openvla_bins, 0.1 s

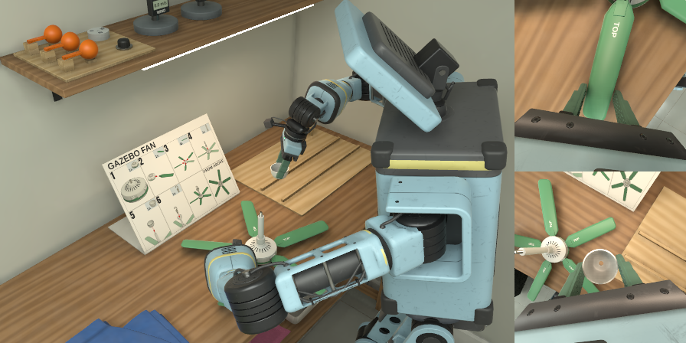R 70 -9 1600, -32 78 54, -1 -57 82, 56. L -69 334 1405, 0 58 81, 91 34 -23, 48. Base. Camera 1098, 0 -82 -57

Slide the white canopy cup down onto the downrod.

126 138 111 128 125 126 107 128 128 128 128 128 128 112 128 128 128
